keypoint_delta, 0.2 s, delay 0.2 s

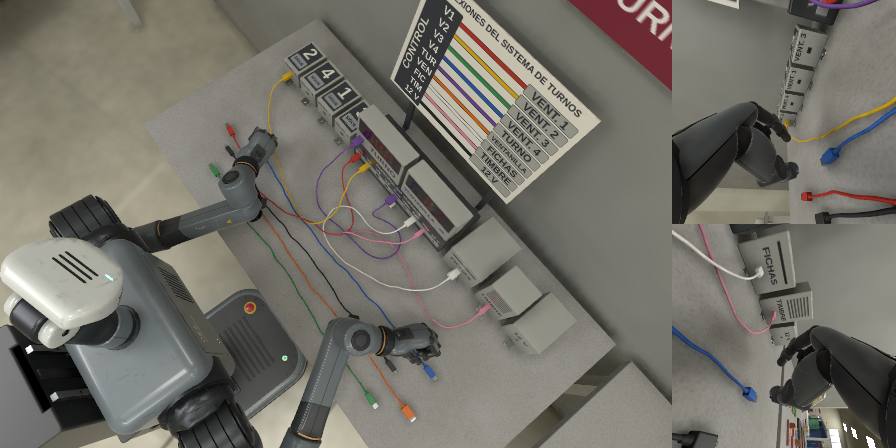R 217 1083 19, 49 72 -50, 84 -23 49, 18, tips 16 22 124, 26 70 125, 6 44 75, -13 40 67. L -212 1080 578, -33 71 62, -69 26 -67, 19, tips 17 -22 123, 26 -70 125, 6 -44 75, -13 -40 66. Base. Camera 1982, 0 95 30, 100 0 0

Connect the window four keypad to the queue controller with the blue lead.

R523529473480498488485498479t500501500i500501500m500501499r500501499 L510528493486499489482500494t499500499i500501500m500500500r500500500 B500500500
